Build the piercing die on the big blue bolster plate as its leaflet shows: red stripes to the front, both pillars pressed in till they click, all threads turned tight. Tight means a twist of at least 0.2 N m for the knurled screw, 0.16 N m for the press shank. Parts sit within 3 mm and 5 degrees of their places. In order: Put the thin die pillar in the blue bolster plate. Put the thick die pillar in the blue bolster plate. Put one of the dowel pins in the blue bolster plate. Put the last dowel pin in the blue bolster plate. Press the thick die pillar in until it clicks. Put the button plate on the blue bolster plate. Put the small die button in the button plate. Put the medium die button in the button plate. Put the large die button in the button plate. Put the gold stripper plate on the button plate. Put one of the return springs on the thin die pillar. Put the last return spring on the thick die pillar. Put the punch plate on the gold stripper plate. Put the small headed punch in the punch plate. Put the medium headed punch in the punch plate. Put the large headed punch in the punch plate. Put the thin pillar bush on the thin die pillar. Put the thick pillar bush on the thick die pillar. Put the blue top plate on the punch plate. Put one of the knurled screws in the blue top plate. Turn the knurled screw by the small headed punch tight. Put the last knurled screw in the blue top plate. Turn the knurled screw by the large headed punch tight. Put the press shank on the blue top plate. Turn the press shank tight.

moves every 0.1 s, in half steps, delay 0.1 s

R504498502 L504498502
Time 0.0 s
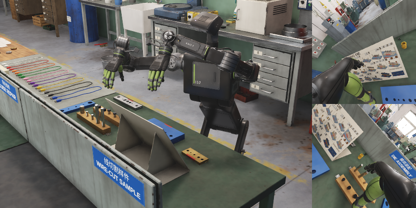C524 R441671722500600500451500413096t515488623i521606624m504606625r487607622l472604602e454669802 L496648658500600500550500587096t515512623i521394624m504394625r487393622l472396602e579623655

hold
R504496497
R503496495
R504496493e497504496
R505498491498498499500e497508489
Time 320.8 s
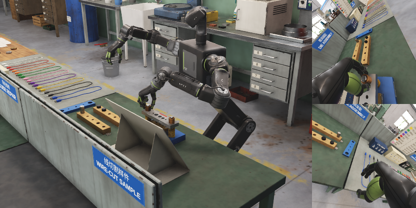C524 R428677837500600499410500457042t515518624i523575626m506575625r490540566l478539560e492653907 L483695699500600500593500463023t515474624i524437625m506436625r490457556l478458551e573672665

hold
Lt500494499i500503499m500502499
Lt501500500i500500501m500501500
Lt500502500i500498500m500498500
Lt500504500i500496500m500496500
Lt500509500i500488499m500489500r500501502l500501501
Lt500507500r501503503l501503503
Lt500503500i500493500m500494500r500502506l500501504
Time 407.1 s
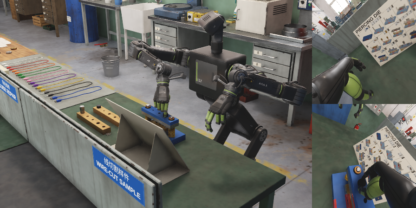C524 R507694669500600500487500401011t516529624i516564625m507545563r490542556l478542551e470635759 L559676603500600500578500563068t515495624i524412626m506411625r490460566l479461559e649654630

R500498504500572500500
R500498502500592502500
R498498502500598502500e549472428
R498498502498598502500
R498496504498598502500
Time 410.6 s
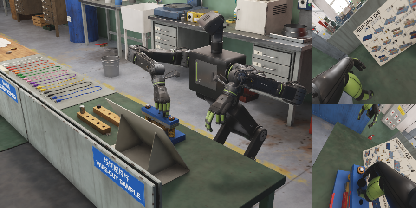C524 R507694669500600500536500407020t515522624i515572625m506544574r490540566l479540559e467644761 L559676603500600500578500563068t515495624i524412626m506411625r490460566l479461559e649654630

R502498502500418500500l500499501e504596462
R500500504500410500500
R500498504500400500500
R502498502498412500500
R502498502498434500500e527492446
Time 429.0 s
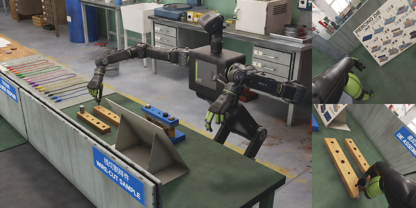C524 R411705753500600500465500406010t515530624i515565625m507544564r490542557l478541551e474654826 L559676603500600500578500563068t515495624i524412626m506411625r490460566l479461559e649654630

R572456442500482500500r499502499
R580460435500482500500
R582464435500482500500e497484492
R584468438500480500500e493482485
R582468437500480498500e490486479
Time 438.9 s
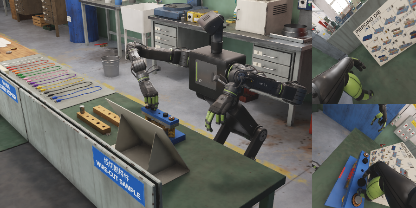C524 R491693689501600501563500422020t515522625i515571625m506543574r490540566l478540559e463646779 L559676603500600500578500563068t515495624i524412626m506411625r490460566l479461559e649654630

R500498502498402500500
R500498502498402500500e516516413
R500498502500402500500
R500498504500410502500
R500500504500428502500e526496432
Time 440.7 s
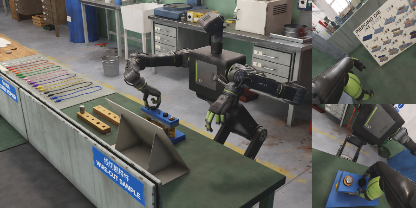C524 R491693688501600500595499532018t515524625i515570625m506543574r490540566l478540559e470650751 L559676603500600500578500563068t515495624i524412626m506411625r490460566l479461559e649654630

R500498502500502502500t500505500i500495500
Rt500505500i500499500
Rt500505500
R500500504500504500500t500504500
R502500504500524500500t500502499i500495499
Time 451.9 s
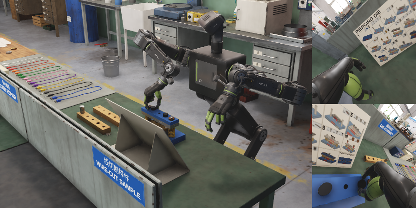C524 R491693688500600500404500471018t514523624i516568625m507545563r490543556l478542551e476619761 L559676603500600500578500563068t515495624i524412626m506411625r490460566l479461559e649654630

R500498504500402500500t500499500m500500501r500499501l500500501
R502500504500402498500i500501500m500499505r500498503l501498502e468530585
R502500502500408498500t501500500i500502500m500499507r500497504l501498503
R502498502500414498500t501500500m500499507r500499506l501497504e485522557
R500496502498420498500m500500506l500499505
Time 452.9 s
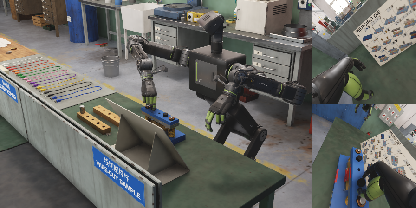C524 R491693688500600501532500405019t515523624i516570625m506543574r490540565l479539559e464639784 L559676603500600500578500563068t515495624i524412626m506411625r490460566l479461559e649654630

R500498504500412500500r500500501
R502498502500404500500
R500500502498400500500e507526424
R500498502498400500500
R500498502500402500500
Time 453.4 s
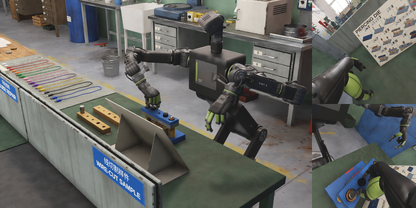C524 R491693689500600500593500464019t515523624i515571625m506543574r490540566l479539560e465649767 L559677603500600500578500563068t515495624i524412626m506411625r490460566l479461559e649654630

R500498502500408502500e528502414
R500498504500424502500
R500498504502446502500
R500498504502472502500
hold
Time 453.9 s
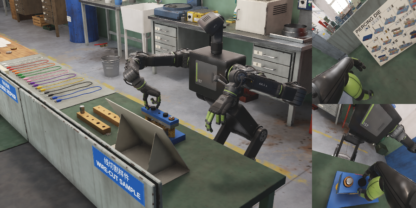C524 R491693688501600500596499529019t515523624i515571625m506543574r490540566l479539560e470649752 L559676602500600500578500563068t515495624i524412626m506411625r490460566l479461559e649655630

hold
hold
Rt500505500i500496500
R502498500
Rt500505500i500496500
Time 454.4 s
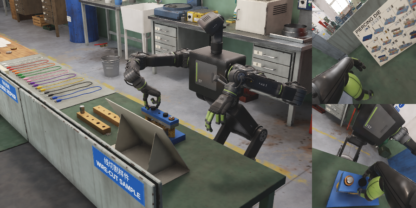C524 R491693689500600501595500532016t515525624i515569625m506543574r490540566l479539560e471649751 L559676603500600500578500563068t515495624i524412626m506411625r490460566l479461559e649655630

R502500502t500505500i500501500
R502500504498502500500t500504500
R500500504498506500500t500504500
R502500502500524500500t500503499i500495499
R502500502500546502500t501507498i501491499m500500498r500500498l500501498
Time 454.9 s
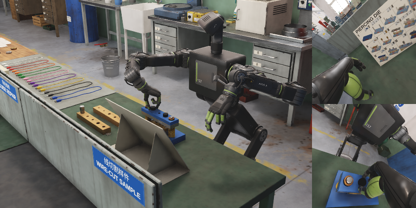C524 R491694688500600500596500528011t515530625i515570625m506543574r490540566l479539560e469650753 L559676603500600500578500563068t515495624i524412626m506411625r490460566l479461559e649655630

R502498504500570502500t501508497i501490498m500500497r500500497l500500497e476496560
R502498504498588500500t502510497i501491498m500500497r500500497l501500497
R502498504498596500500t502511497i501491498m500500497r500500497l501500497e478486588
R502498504498598498500t502512497i501490498m500500497r500500497
R502498502498598500500m500500497r500500497l500500498e493470580
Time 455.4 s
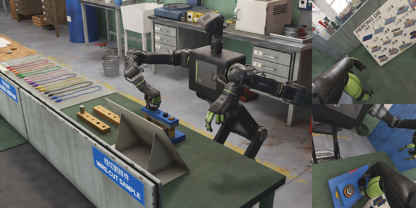C524 R491694688499600501589501455009t514531624i516566625m506543570r490540562l479539556e464647773 L559676603500600500578500563068t515495624i524412626m506411625r490460566l479461559e649654630

R502500502498596500500t503512497m500500497r500500497l500500498
R502500500498588500500t503511497m500500497l500500498e507444549
R500498500498578500500
R500500500498574500500m500500497r500501498l500501498
R500500500498572500500e520440502
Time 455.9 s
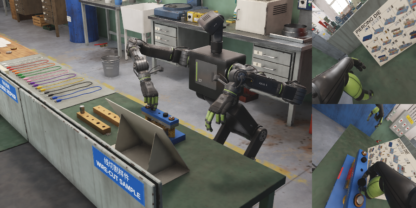C524 R491693689499600500534501406009t514530624i516565625m506543566r490540559l479539553e465636784 L559676603500600500578500563068t515495624i524412626m506411625r490460566l479461559e649654630

R500500502500570500500e515458491
R500500502500572500500i501493498m500501499r499501499l500501499e508482479
R500498500500578500500
R500498500500584500500
R498500500500592502500t504512497i500492498m500501499r500502499l500501500
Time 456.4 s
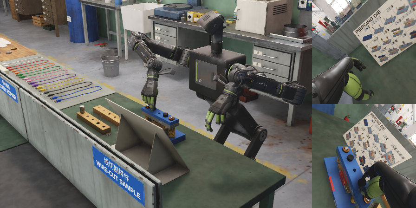C524 R492693689500600500467500406010t514529624i516565625m506544563r490541556l478541551e469626781 L559676603500600500578500563068t515495624i524412626m506411625r490460566l479461559e649654630

R498498500500598502500
R498498500500598502500e537472407
R496498500500600502500
R496498500500600502500e543488410
R498498500502594500500
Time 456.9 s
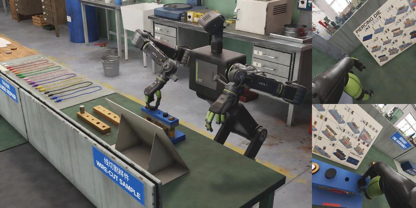C524 R492694689500600499403500476011t514529624i515565625m506545562r490543556l478542551e478619755 L559676603500600500578500563068t515495624i524412626m506411625r490460566l479461559e649654630

R498496500502578500500
R498496502502558502500
R498498502502532502500
hold
hold
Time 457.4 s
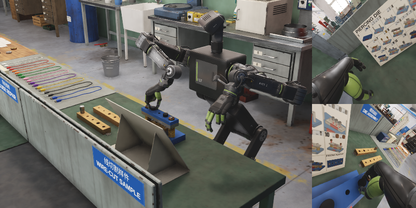C524 R492694688499600500404499528011t514529624i515565625m506545562r490543556l478542551e483621746 L559676603500600500578500563068t515495624i524412626m506411625r490460566l479461559e649654630

R500498502500500500500
hold
Rt505513497
hold
Rt504510497i501494498
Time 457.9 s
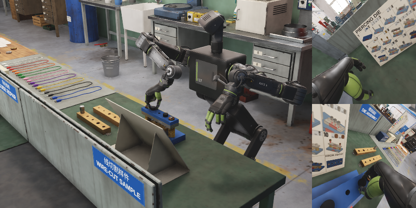C524 R492694689499600499404499528010t514529624i515565625m506545562r490543556l478542551e483620746 L559676603500600500578500563068t515495624i524412626m506411625r490460566l479461559e649654630

R496498502t501504499i500497499
R494496501500498498500t500499500i500501500
R494496501500480498500t500497500i500503500
R496496502502458500500t501496500i500505500
R498498504502432500500
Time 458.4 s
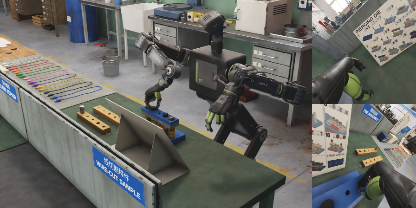C524 R491694688500600499402500522014t513526624i515566625m506545562r490543556l478542551e482620748 L559676602500600500578500563068t515495624i524412626m506411625r490460566l479461559e649654630

R499498506500412500500i500502500e468498567
R499498506500404500500
R500496504500402500500e464514585
R500498502500402498500
R500498502500402498500t499500500
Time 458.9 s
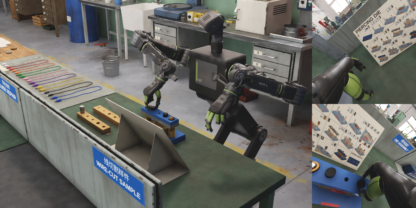C524 R491693688500600500422500438019t514523624i515570625m506545562r490543556l478542551e471623771 L559676603500600500578500563068t515495624i524412626m506411625r490460566l479461559e649654630

R500498502500408500500t500499500m500499503r500498502l500499502e477530572
R500498504498414500500m500498507r500499504e491514553
R500498502498420498500t501500500m500499509r500497505l501498505
R500496502498428498500r500499506l501499503
R500498502498432500500m500500502r500500504l501498503e489532513
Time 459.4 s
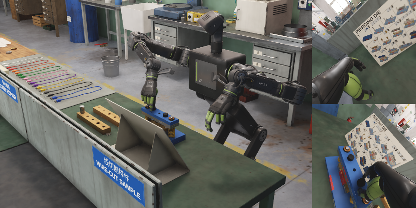C524 R491693688500600501492501400019t514523624i515570625m506543570r490540560l478540555e467630785 L559676603500600500578500563068t515495624i524412626m506411625r490460566l479461559e649654630

R500498502498430500500m500500502r500500504l501499503
R500498504500428500500m500500502r500500502e487544489
R500498504500426500500r500500502l500500502
R500498502500416500500m500501502
R500498502500406500500r500500501l500500501e498542440
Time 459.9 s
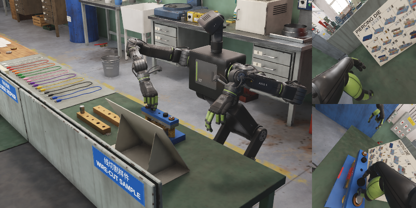C524 R491693688500600500556500417019t515523624i515571625m506543573r490540565l479539558e464642780 L559676603500600500578500563068t515495624i524412626m506411625r490460566l479461559e649654630

R500498502498402500500
R502498502498402500500
R500498504500402500500e520510412
R500498504500404502500
R500498502500418502500
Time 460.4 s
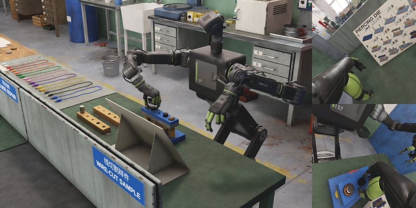C524 R491693688501600500599499486019t515523624i515571625m506544574r490540566l479539559e466648763 L559676603500600500578500563068t515495624i524412626m506411625r490460566l479461559e649654630

R500498502502438502500
R500498504502464502500
hold
hold
hold
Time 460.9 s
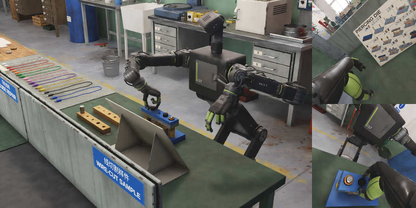C524 R491693688501600500594499533019t515523624i515571625m506544574r490540566l479539559e471649751 L559676603500600500578500563068t515495624i524412626m506411625r490460566l479461559e649654630

Rt500505500i500497500
Ri500496500
R502500502t500505500
R502500502498502502500t500504500i500501500
Rt500504500
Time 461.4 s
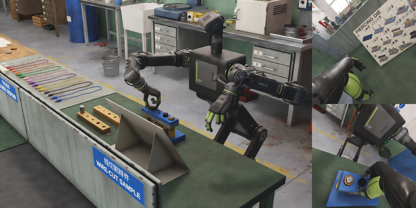C524 R491693688500600500594499533013t515528624i515569625m506544574r490540566l479539559e471649750 L559676603500600500578500563068t515495624i524412626m506411625r490460566l479461559e649654630

R500498504500506500500t500504500
R502500504500524500500t500501500i500498500e492492519
R504500504500546500500t501504498i501494499m500500499r500500499
R504498504498570500500t501509497i501490498m500500497r500500497l501500498
R502498504498588500500t501511497i501490498e474494582
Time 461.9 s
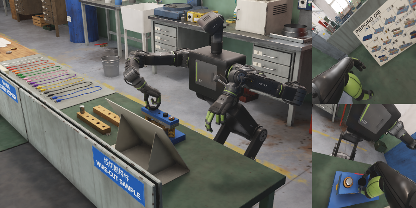C524 R491694688499600500600501508010t515530624i516568625m506544574r490540566l479539559e467648759 L559676602500600500578500563068t515495624i524412626m506411625r490460566l479461559e649654630

R500498504498596500500m500500497r500500497l501500497
R502498502498598500500t503511497m500500497r500500497
R502498502498598500500i501491498m500500497r500500497l501500497e493470578
R502498502498596498500m500500497r500500497
R502498500498588498500e509442549
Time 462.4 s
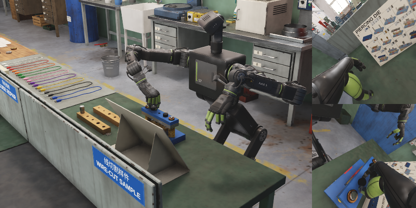C524 R491694689499600500574501433009t515531624i516567625m506544569r490540561l479539555e464643777 L559676603500600500578500563068t515495624i524412626m506411625r490460566l479461559e649654630

R502498500498578500500m500500497r500501497l500501498
R500498500498574500500
R500498500498570500500m500500497e524434500
R500498500498568500500r499501498l500501499e519450490
R500500500500572500500e502494482
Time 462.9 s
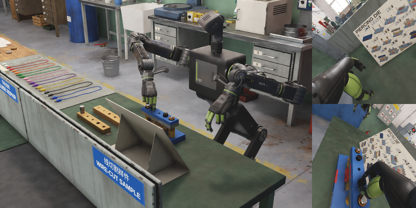C524 R491694689499600500503500400010t515530624i516566625m506544564r491541558l479540552e469625784 L559676603500600500578500563068t515495624i524412626m506411625r490460566l479461559e649654630

R500500500500580500500m500501499e495516467
R498498500500586500500m500501499r500501499l500501499
R498498500500592500500
R498498500500598502500
R496498500500600502500
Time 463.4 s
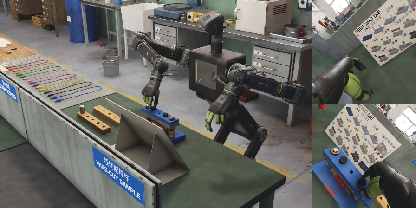C524 R492694689501600500431500427010t515530624i516566625m506545563r490542556l478542551e472623770 L559676603500600500578500563068t515495624i524412626m506411625r490460566l479461559e649654630

R496498500500600502500e539480407
R496498500500600502500
R496498502500596500500e542492420
R496496502502578500500t504513497i500494498r500501500e538490439
R496496502502558500500
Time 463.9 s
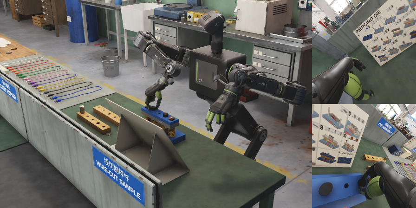C524 R492694689500600499400500501011t513529624i516565625m506545563r490542556l478542551e480620752 L559676603500600500578500563068t515495624i524412626m506411625r490460566l479461559e649654630

R498496502502532500500
hold
hold
R496496504500502500500
hold
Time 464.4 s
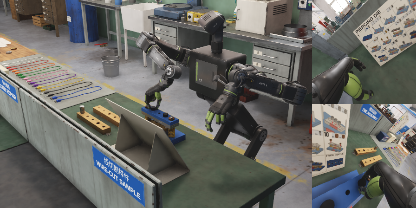C524 R492694689500600500404500527011t514529624i515565625m506545563r490543556l478542551e483620746 L559676603500600500578500563068t515495624i524412626m506411625r490460566l479461559e649654630

hold
R500498502500500500500
Ri501495499
Rt505513497i501494499
hold
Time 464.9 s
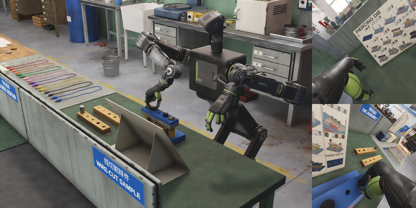C524 R492694689500600499404500528011t514529624i515565625m506545563r490543556l478542551e483620746 L559676603500600500578500563068t515495624i524412626m506411625r490460566l479461559e649654630

Rt504510498i501495499
R496498502t501504499i500498499
R494498501502498500500t499499500i500501500
R494498501502480500500t500497500i500503500
R496498504502458500500t500497500i500505500
